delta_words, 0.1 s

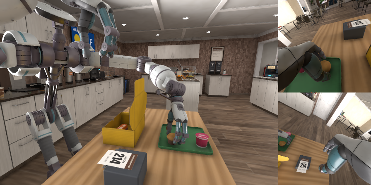R -115 -42 390, 0 100 0, 86 0 -51, 57, tips 21 19 153, 30 97 155, 6 97 154. L 163 335 625, -21 98 -4, -26 -2 97, 62, tips 21 -17 153, 30 -100 155, 6 -100 154. Base. Camera 379, 0 19 98, 100 0 0

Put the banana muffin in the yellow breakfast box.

R right 0 open 1t500500500i500499500m500500500 L right 0 close 7t500497500i500505500m500505500 B500500500
